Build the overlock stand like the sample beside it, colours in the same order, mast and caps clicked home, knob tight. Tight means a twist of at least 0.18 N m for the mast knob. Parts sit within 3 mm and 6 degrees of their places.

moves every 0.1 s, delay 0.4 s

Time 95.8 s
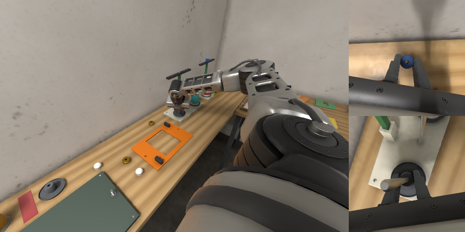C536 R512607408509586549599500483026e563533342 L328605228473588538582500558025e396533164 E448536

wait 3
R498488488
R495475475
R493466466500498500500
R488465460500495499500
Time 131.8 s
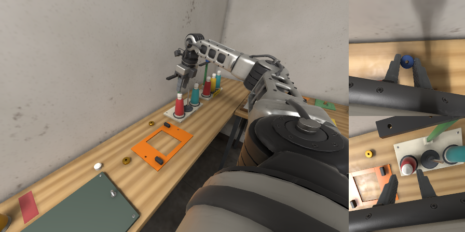C536 R513570405480597517564500577038e567532340 L328605229473588538582500558025e396532164 E448536

R454499457501492503500
R454500456501492503500
R454501455501492502500e483500508
R453502455501492502500e479499509
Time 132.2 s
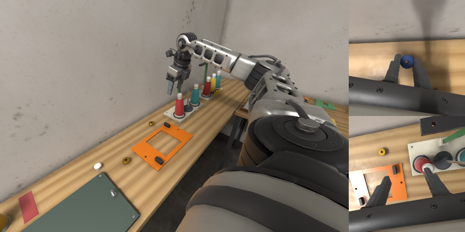C536 R501568394478596516559500581066e567532340 L328605229473588538582500558025e395532164 E448536

R453502456501492503500
R454503456501492503500
R454503455501492502500
R454503455500492503500
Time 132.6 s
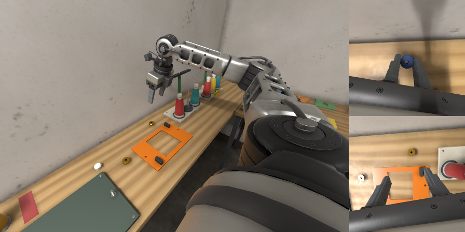C536 R481568375473595515549500587066e562533342 L328605229473588538582500558025e395533164 E448536

R454503456500492503500
R454504456501492503500e457499502
R454505455501492503500e455500499
R454504456501492503500
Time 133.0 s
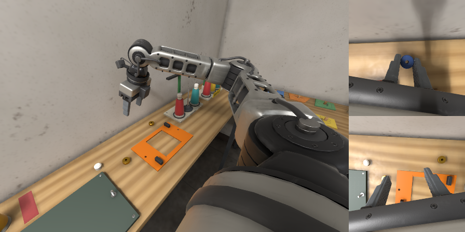C536 R461569356468594514538499593066e549534346 L328605229473588538582500558025e395532164 E448536

R454504456500492503500
R454505455500492503500
R454506455500492502500
R454505455500492503500
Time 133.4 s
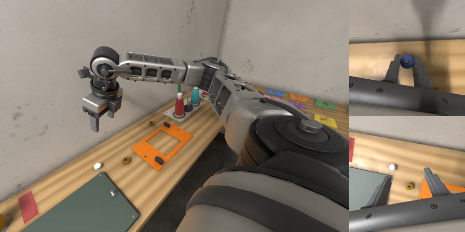C536 R440571336462592511526500596066e530534347 L328605229473588538582500558025e396532164 E448536

R454505456500492503500
R455505456500492503500
R454505455500492503500
R455505456500492503500
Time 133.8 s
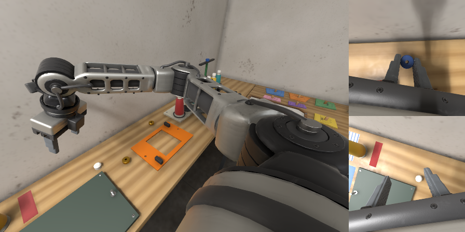C536 R423572319458591507516500599066e508535342 L328604228473588538582500558025e396532164 E448536

R456505457500492503500
R461505462500493503500
R468503469500495503500
R478501480500497502500
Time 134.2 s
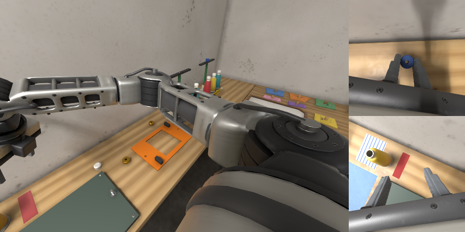C536 R400575297454589501503501600066e488536330 L328604229473588538582500558025e396532164 E448536

R490500492
R498500499500499501500
hold
hold
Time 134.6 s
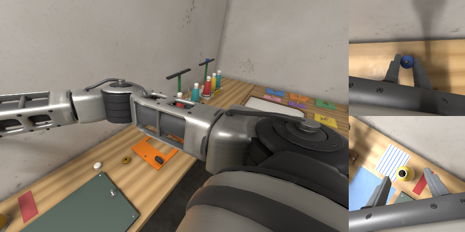C536 R384577282452588496493500600066e474537314 L328605229473588538582500558025e396532164 E448536

R500514501
R500527501
R500532501
R500529500500500501500
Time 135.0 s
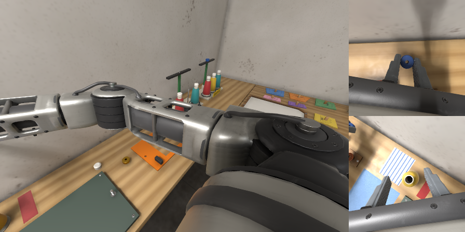C536 R380577278451587495491500600066e472537311 L328604229473588538582500558025e396532164 E448536

R501525500
R501519500
R500512500
R500508500
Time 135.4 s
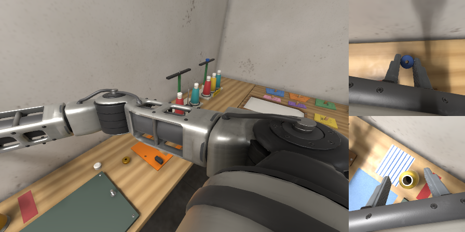C536 R380585278451587495490500600066e473542311 L328605228473588538582500558025e396532164 E448536

hold
hold
R500500500500500500471
hold
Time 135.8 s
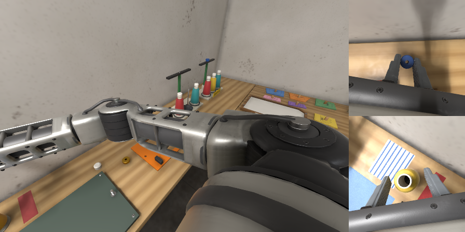C536 R380594278450586495490500600066e473546311 L328604229473588538582500558025e396532164 E448536

hold
hold
hold
hold
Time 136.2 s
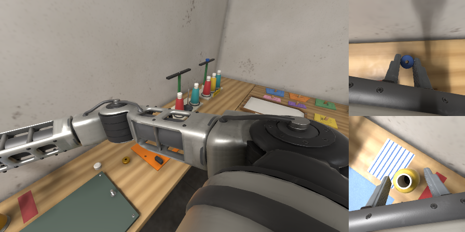C536 R380596278450586495490500600064e473547311 L328604229473588538582500558025e396532164 E448536

R500483500500501500490
R502466503
R513457513500503500500
R525459526500506500500
R535465537500507500500
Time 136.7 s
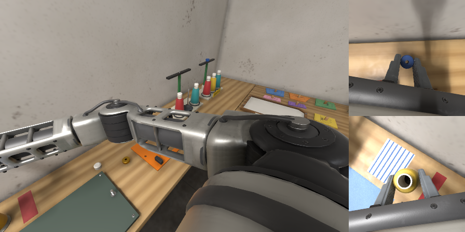C536 R381595278450587495491500600045e474547311 L328605228473588538582500558025e396532164 E448536

R541473543500507500500
R544479546500507499500
R545482546500507499500
R545484547500507500500e547490531
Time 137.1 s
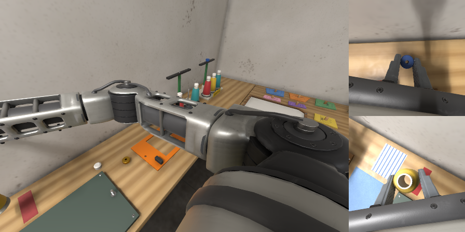C536 R386580284450586498496500600044e477539319 L328605229473588538582500558025e396532164 E448536

R546485548500507500500e550492527
R546486548500507499500e550495522
R546488547500507499500e552497518
R546488548500507500500e553496514
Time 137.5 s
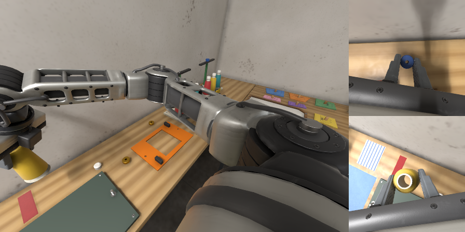C536 R407569305450586504508500600044e495535335 L328605229473588538582500558025e396532164 E448536

R546488548500507500500
R546488547500507499500
R546489547500507499500
R546490548500507500500
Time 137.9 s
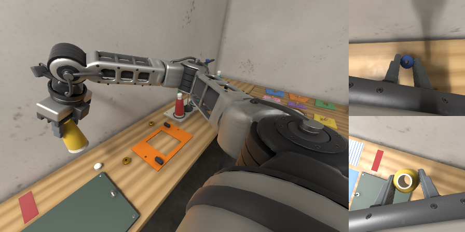C536 R427563326450586509518500598044e517533345 L329605229473588538582500558025e396532164 E448536

R546491548500508500500
R546491547500508500500
R546491547500507500500
R546492548500507499500
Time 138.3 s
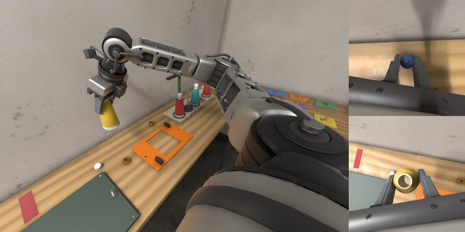C536 R447558347452586514528500596044e540532347 L328605229473588538582500558025e396532164 E448536

R546492548500507499500
R546493547500507500500
R546494547500508500500
R547496548501508500500
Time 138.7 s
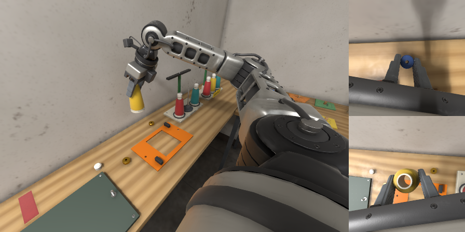C536 R468554367453586519539500592044e558532344 L328605229473588538582500558025e395532164 E448536

R547497548501507500500
R547498548500507500500
R546500547500507500500
R544504546501507499500
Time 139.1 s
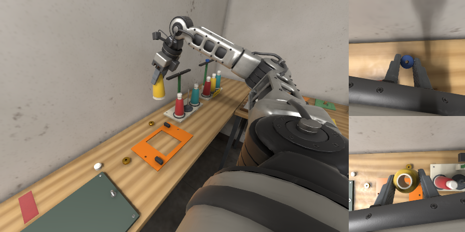C536 R485552386456587523547501588044e568531340 L328605229473588538582500558025e395532164 E448536

R542507544501507499500e492498504
R535511536500506500500
R526513527500505500500
R513508515
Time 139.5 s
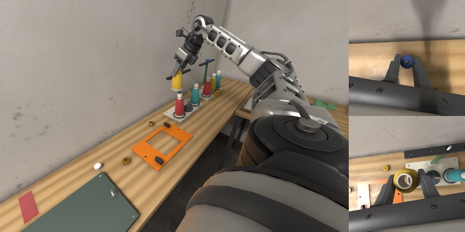C536 R509551409459586528557501582044e571531339 L328605229473588538582500558025e396532164 E448536

R504502505
hold
hold
hold
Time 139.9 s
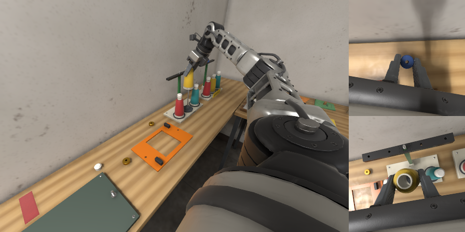C536 R522556422461587531563501577044e567531340 L328606229473588538582500558025e395533164 E448536

hold
R499499500
hold
R499500500
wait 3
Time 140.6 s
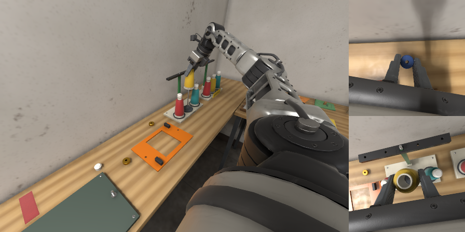C536 R523557423461587532564500577044e566531341 L328606229473588538582500558025e395533164 E448536

R500504500
R500510500
R501520500
R501529499
R501539500
R500545500
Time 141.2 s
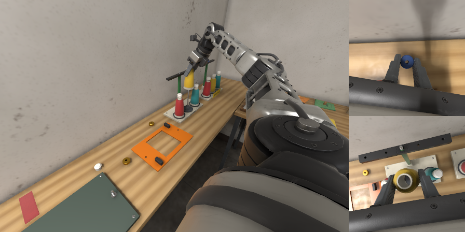C536 R523558423461587532564500577044e566532341 L328606229473588538582500558025e395533164 E448536

R500543500501500500500
R500537500
R500529499
R500523499
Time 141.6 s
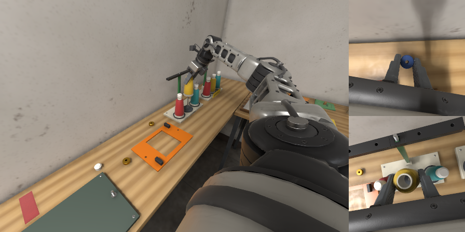C536 R523567423461587532564500577044e569534339 L328606229473588538582500558025e395533164 E448536

R500516500
R500511500
R500507500
R501504500500500500515
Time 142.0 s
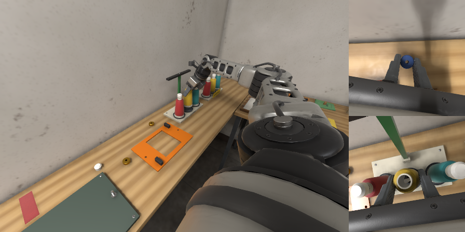C536 R523587423461586532564500577044e571536338 L328606228473588538582500558025e395533164 E448536

hold
R500500500
hold
hold
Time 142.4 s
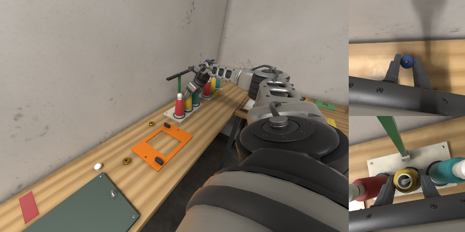C536 R523592423462586532564500577044e570537339 L328606228473588538582500558025e395533164 E448536

hold
R503485497
R507469493500500500482
R511455490500501500500
R509451487499501499500
R496459476498502498500
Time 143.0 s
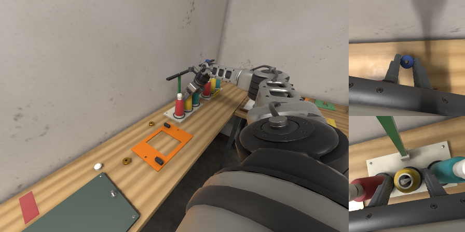C536 R523592423462586532564500577059e570537339 L328606228473588538582500558025e395533164 E448536

R479472464498503498500
R466488458498503498500
R459500456497503498500
R456507457497503498500
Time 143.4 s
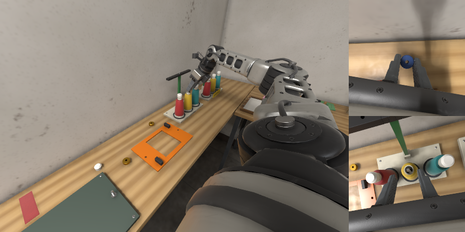C536 R526573418463587532565500576041e576533335 L328606229473588538582500558025e395533164 E448536

R456510457497503498500
R456512457497503498500
R455512458497503498500
R455513459497503498500
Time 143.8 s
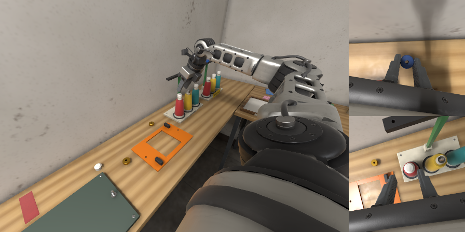C536 R511569400467589531568500573041e580530332 L328606229473588538582500558025e395533164 E448536

R456514459497503498500
R456515459497503498500e463511516
R456515459497504498500
R456515460498504498500
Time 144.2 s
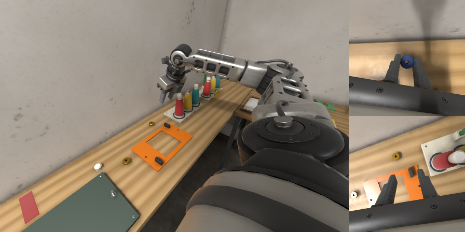C536 R492574381472591529572500570041e574533336 L328606229473588538582500558025e395533164 E448536

R456517459498503498500
R456517459497503498500
R457518460497503498500
R457518460497503498500
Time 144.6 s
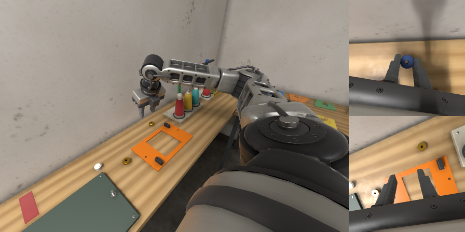C536 R472580364476593527575500566041e559539343 L328606229473588538582500558025e395533164 E448536

R457519460497503498500
R458520461497503498500
R461521464498503499500
R468520470498503499500
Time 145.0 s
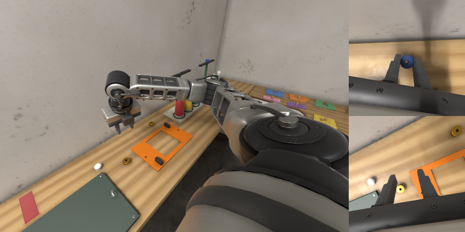C536 R455587348480595525578500563041e537546346 L328606229473588538582500558025e395533164 E448536

R476517477
R487510487499501500500
hold
hold
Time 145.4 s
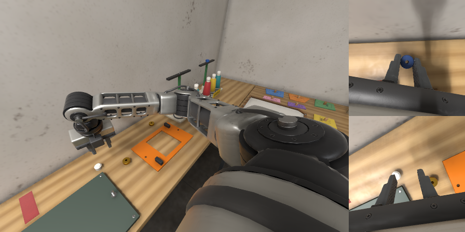C536 R437595331484596522581500559041e514552341 L328606229473588538582500558025e396533164 E448536

hold
hold
R500500500
R500505500
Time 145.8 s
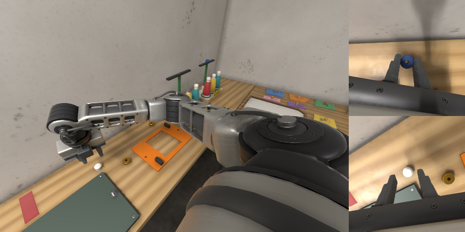C536 R431600325486597521582500557041e506555337 L328606229473588538582500558025e395533164 E448536

R500515500
R499522500
R499523500
R500519499
R500515499
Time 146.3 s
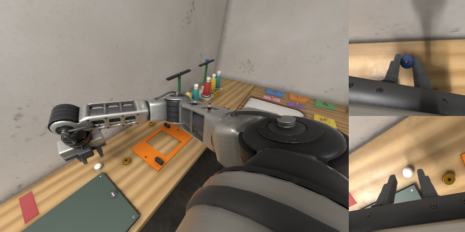C536 R431602325485597521582500557041e506555337 L328606229473588538582500558025e395533164 E448536

R500511500
R500508500
R500504500
hold
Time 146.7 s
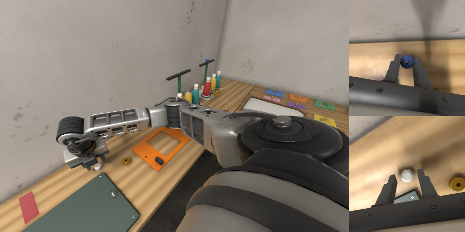C536 R430611325485597521582500557041e507559336 L328606229473588538582500558025e395533164 E448536

hold
R500500500500500500460
R500500500500500500460
R500500500500500500473
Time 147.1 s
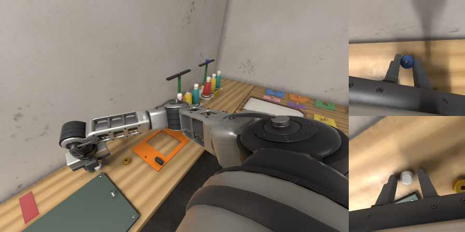C536 R430614325485597521582500557041e507561336 L328606229473588538582500558025e395533164 E448536

hold
hold
hold
R500484500e499490504
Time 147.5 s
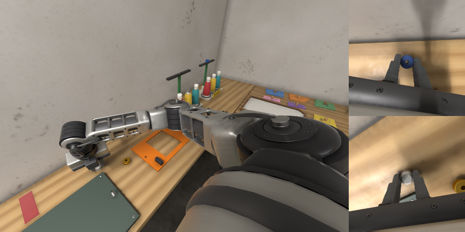C536 R430614325485597521582500557024e507561336 L328606229473588538582500558025e395533164 E448536

R502468502
R509458509
R519457519500501500500
R529461529500502500500
R536468536
R540474540500501499500
